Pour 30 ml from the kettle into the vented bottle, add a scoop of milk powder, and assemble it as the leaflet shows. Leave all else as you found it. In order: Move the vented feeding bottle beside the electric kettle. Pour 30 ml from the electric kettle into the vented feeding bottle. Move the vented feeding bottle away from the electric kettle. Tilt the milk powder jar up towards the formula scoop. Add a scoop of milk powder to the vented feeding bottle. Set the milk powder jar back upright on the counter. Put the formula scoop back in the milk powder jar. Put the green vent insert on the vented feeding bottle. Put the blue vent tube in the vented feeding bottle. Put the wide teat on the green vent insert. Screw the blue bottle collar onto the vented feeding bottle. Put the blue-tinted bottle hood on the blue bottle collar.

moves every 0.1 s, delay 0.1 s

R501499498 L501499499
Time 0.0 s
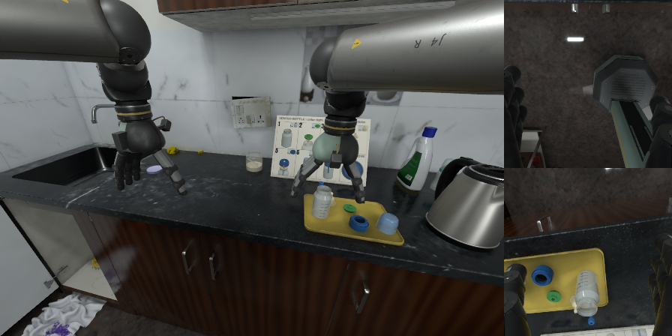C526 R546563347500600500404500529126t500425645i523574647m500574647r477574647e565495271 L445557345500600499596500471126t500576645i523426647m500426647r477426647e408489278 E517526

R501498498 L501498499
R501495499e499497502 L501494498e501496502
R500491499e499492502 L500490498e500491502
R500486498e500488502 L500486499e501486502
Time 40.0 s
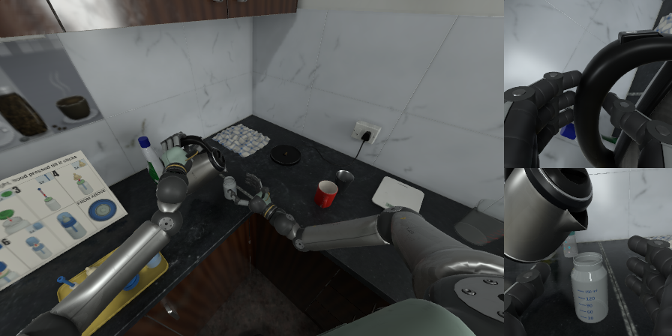C542 R489645383428488569569500572079t500451645i523548647m500548647r477548647e593606311 L438599389482504598550587505024t500523645i523486646m500481646r477481646e406620260 E483542

hold
hold
hold
hold
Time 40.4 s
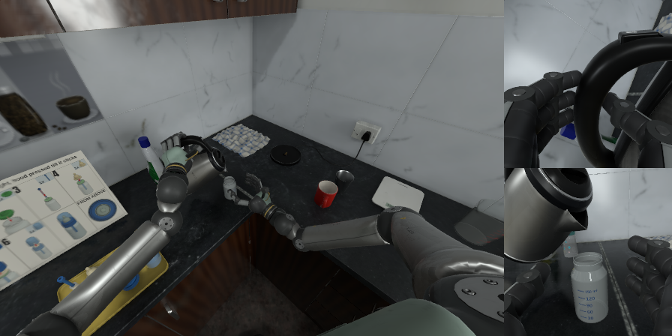C542 R489645383428488569569500572079t500451645i523548647m500548647r477548647e593606311 L438599389482504598550587505024t500523645i523486646m500481646r477481646e406620260 E483542

hold
hold
hold
hold
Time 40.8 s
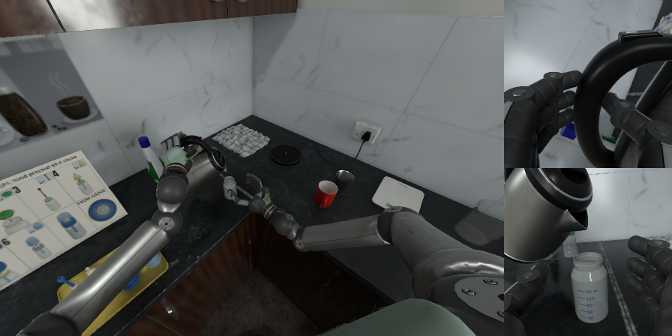C542 R489645383428488569569500572079t500451645i523548647m500548647r477548647e593606311 L438599389482504598550587505024t500523645i523486646m500481646r477481646e406620260 E483542

hold
hold
L501499495500500503500
L501501493500500506500
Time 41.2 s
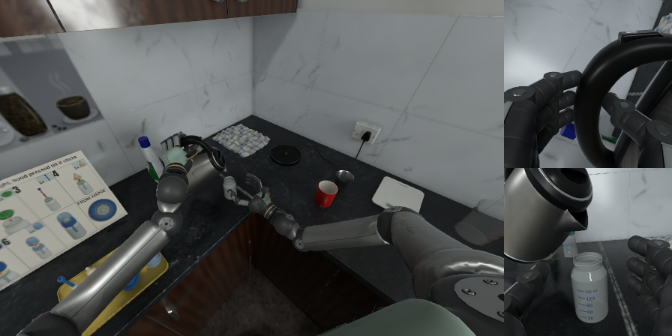C542 R489645383428488569569500572079t500451645i523548647m500548647r477548647e593606311 L438599389482504598549587505024t500523645i523486646m500481646r477481646e406620260 E483542

L500500494500500505500
hold
hold
hold
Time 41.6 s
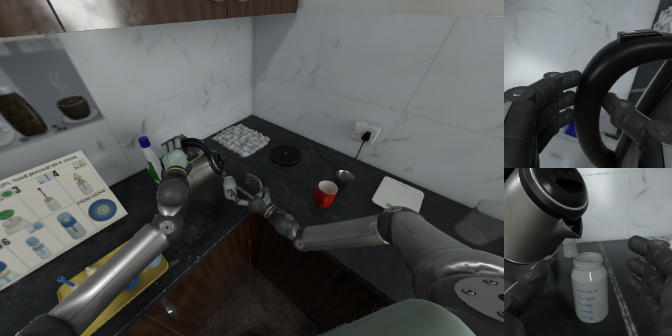C542 R489645383428488569569500572079t500451645i523548647m500548647r477548647e593606311 L438600388482504598544590505024t500523645i523486646m500481646r477481646e405620259 E483542

hold
hold
hold
hold
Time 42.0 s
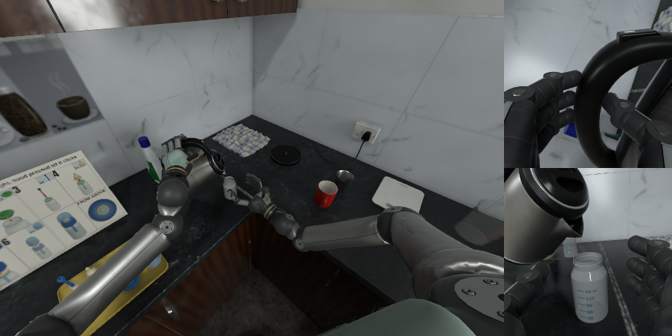C542 R489645383428488569569500572079t500451645i523548647m500548647r477548647e593606311 L438600388482504598544590505024t500523645i523486646m500481646r477481646e405620259 E483542

hold
hold
hold
hold
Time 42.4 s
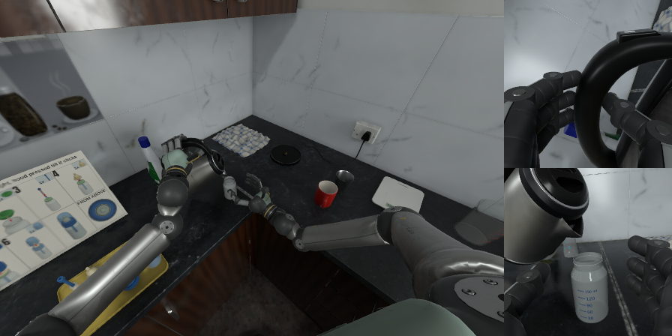C542 R489645383428488569569500572079t500451645i523548647m500548647r477548647e593606311 L438600388482504598544590505024t500523645i523486646m500481646r477481646e405620259 E483542

hold
hold
hold
hold
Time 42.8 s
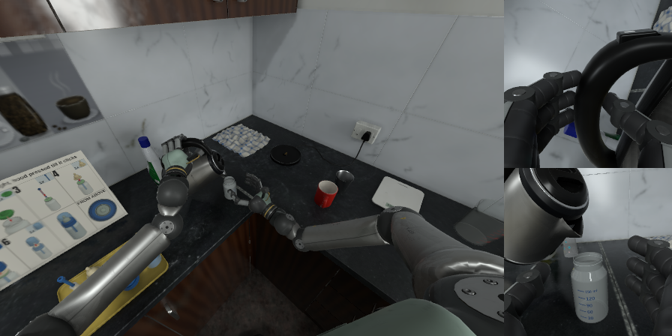C542 R489645383428488569569500572079t500451645i523548647m500548647r477548647e593606311 L438600388482504598544590505024t500523645i523486646m500481646r477481646e405620259 E483542

hold
L502497498500500501500
L503498499500500502500
hold
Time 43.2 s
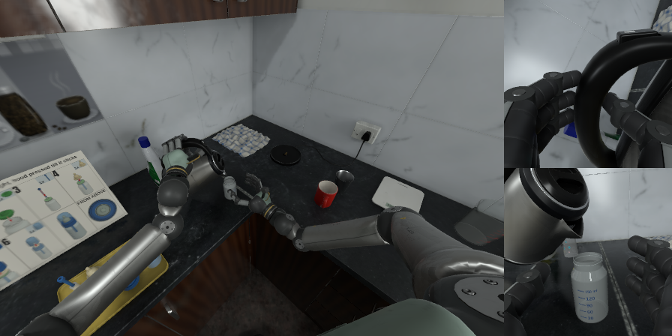C542 R489645383428488569569500572079t500451645i523548647m500548647r477548647e593606311 L439600388482504598544590504024t500523645i523486646m500481646r477481646e405620259 E483542

hold
hold
hold
hold
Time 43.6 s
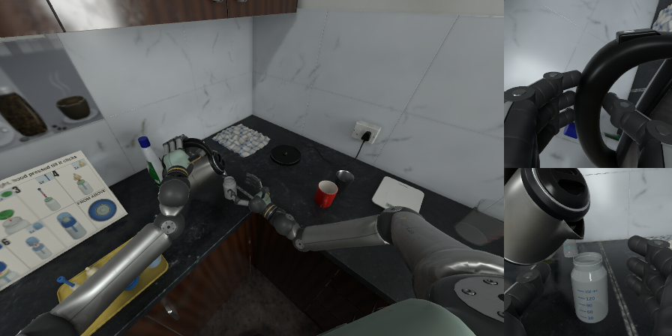C542 R489645383428488569569500572079t500451645i523548647m500548647r477548647e593606311 L439600388481504598543590504024t500523645i523485646m500481646r477481646e405620260 E483542

L500496497
hold
hold
L499496498
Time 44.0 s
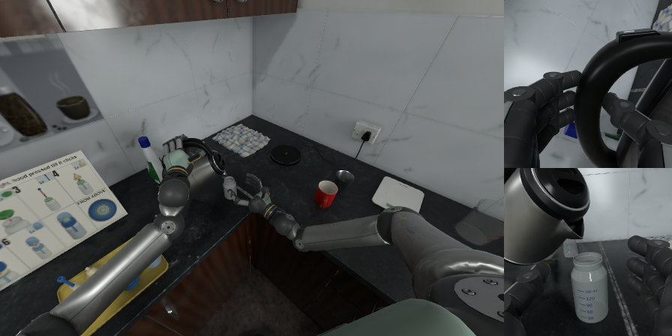C542 R489645383428488569569500572079t500451645i523548647m500548647r477548647e593606311 L439600388482504598543590504024t500523645i523485646m500481646r477481646e405620260 E483542

Lm500518492r500519493
hold
hold
hold
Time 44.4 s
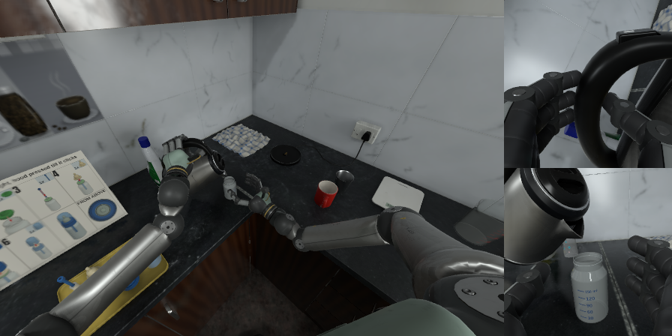C542 R489645383428488569569500572079t500451645i523548647m500548647r477548647e593606311 L439600388481504598543590504024t500523645i523485646m500481646r477481646e405620260 E483542

L501497498501500502500
L502497498
L501496498500500501500
L501496498500500501500
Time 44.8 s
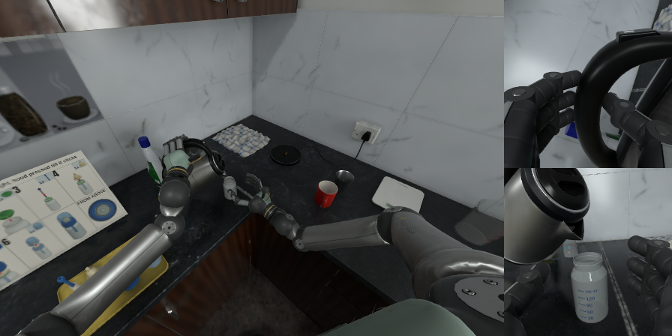C542 R489645383428488569569500572079t500451645i523548647m500548647r477548647e593606311 L439600388481504598542591504024t500523645i523485646m500481646r477482646e405620260 E483542

hold
hold
L500496498
hold
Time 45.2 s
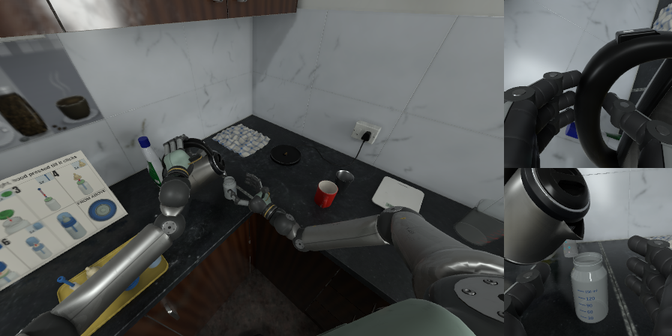C542 R489645383428488569569500572079t500451645i523548647m500548647r477548647e593606311 L439600388481504598541591504024t500523645i523485646m500481646r477482646e405620260 E483542

hold
hold
hold
hold
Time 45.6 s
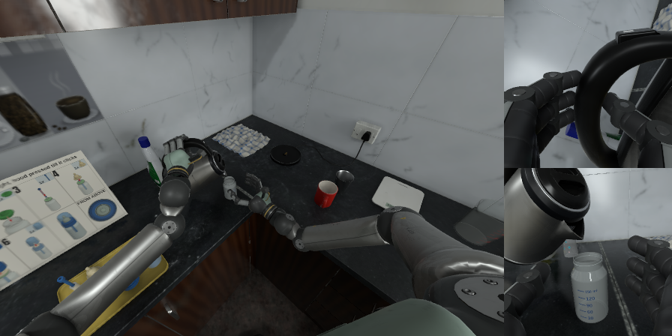C542 R489645383428488569569500572079t500451645i523548647m500548647r477548647e593606311 L439600388481504598541591504024t500523645i523485646m500481646r477482646e405620260 E483542

L501496497500500501500
L502495497500500502500
L502495497
hold
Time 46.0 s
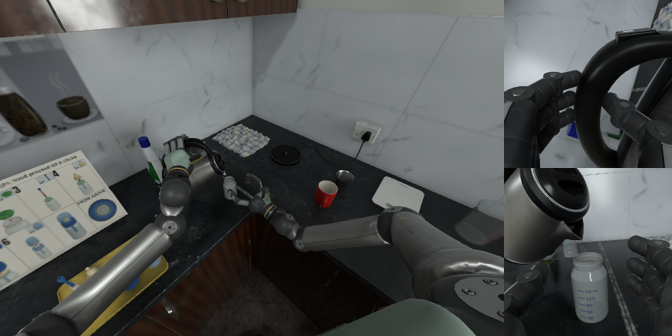C542 R489645383428488569569500572079t500451645i523548647m500548647r477548647e593606311 L440600388481504598540592504024t500523645i523485646m500481646r477482646e405620260 E483542

hold
hold
hold
hold
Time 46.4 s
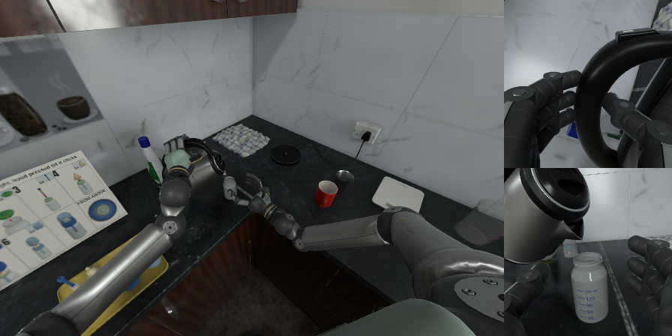C542 R489645383428488569569500572079t500451645i523548647m500548647r477548647e593606311 L440600387481504598540592504024t500523645i523485646m500481646r477482646e406620260 E483542

hold
L501497498500500502500
L502497498
L501496498501500502500
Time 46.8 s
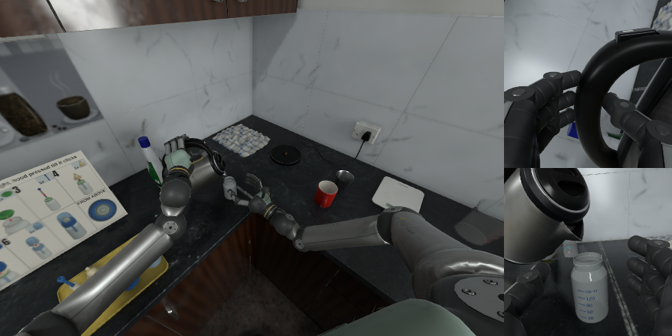C542 R489645383428488569569500572079t500451645i523548647m500548647r477548647e593606311 L440600388481504598539592504024t500523645i523485646m500481646r477482646e406620260 E483542

hold
hold
hold
hold
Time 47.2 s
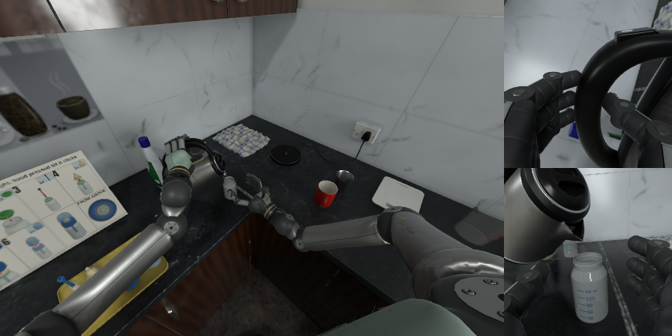C542 R489645383428488569569500572079t500451645i523548647m500548647r477548647e593606311 L440600388481503598538592504024t500523645i523485646m500481646r477482646e406620260 E483542

Li500512495r500517494
hold
hold
L502497498500500501500
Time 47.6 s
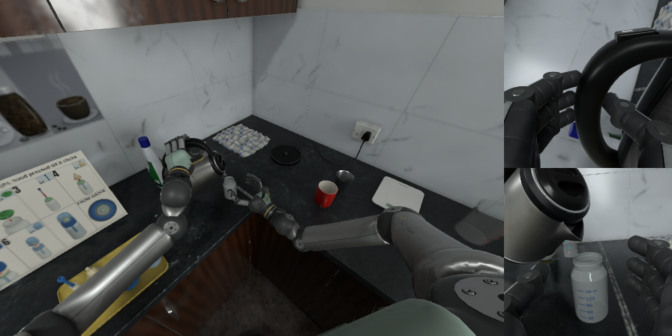C542 R489645383428488569569500572079t500451645i523548647m500548647r477548647e593606311 L440600388481503598538592504024t500523645i523485646m500481646r477482646e406620260 E483542

L503498499500500502500
hold
hold
hold
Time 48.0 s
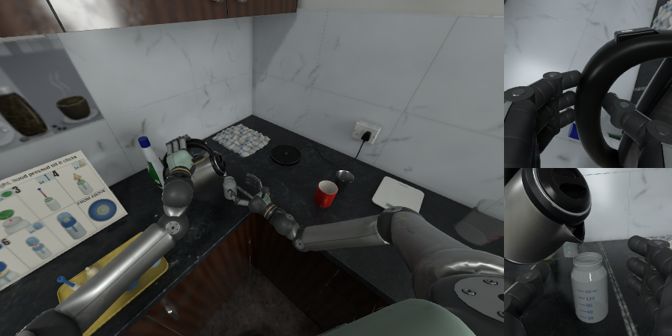C542 R489645383428488569569500572079t500451645i523548647m500548647r477548647e593606311 L441600388481503598537593504024t500523645i523485646m500481646r477482646e406620261 E483542

hold
hold
L501496498500500502500
L502497498500500503500
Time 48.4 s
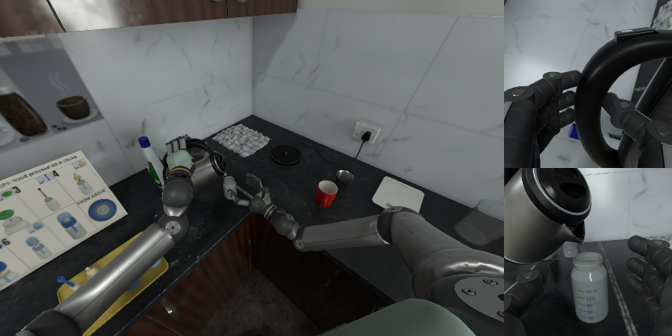C542 R489645383428488569569500572079t500451645i523548647m500548647r477548647e593606311 L441600388481503598537593504024t500523645i523485646m500481646r477482646e406620261 E483542

hold
hold
hold
hold
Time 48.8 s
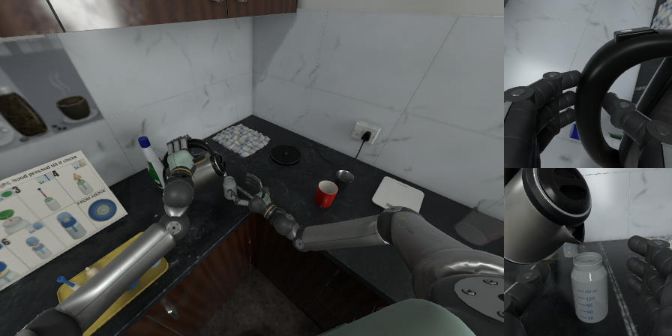C542 R489645383428488569569500572079t500451645i523548647m500548647r477548647e593606311 L442600388481503598535594504024t500523645i523485646m500481646r477482646e406620261 E483542

hold
hold
L500496498
hold
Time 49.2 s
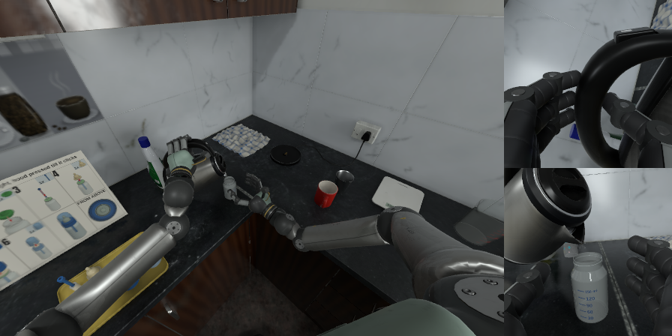C542 R489645383428488569569500572079t500451645i523548647m500548647r477548647e593606311 L442600388481503598535594504024t500523645i523485646m500481646r477482646e406620261 E483542

hold
L501495498500500502500
L501495499
hold
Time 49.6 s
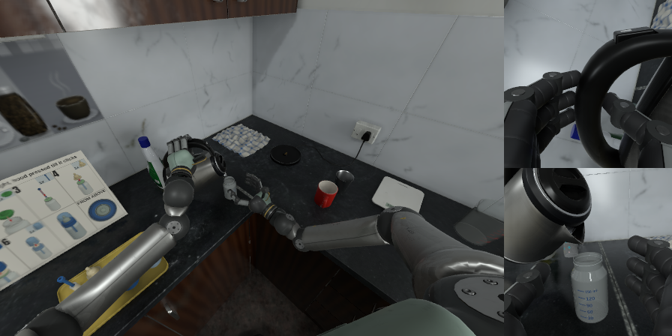C542 R489645383428488569569500572079t500451645i523548647m500548647r477548647e593606311 L442600388481503598534594503024t500523645i523485646m500481646r477482646e406620261 E483542

hold
hold
hold
hold
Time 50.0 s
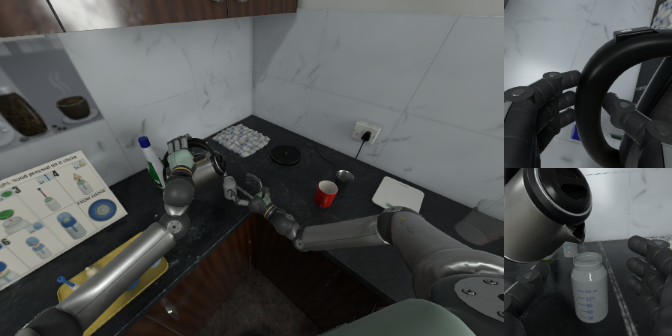C542 R489645383428488569569500572079t500451645i523548647m500548647r477548647e593606311 L442600388481503598534594503024t500523645i523485646m500481646r477482646e406620262 E483542

L500497498500500502500
L501497498
hold
L501496498501500501500
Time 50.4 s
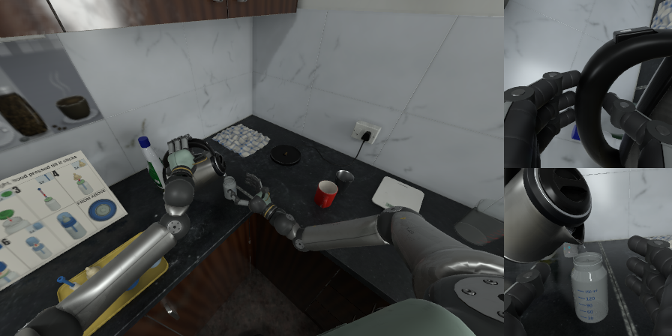C542 R489645383428488569569500572079t500451645i523548647m500548647r477548647e593606311 L442600388481503598533594503024t500523645i523485646m500481646r477482646e406620262 E483542

hold
hold
hold
hold
